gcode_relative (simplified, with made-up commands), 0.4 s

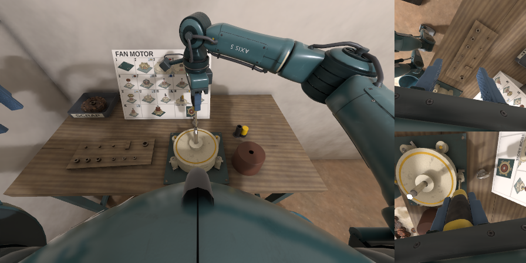R 486 4 188, 0 0 -100, 98 20 0, 29. L 311 390 298, 1 0 -100, 94 34 1, 62. Base. Head 0 50. Camera 106 0 492, 64 0 -77, 0 -100 0

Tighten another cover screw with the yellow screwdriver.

T1 G91 G1 X0.2 Y0.2 Z4.0 A-0.3 B0.3 C-0.6 S0.4
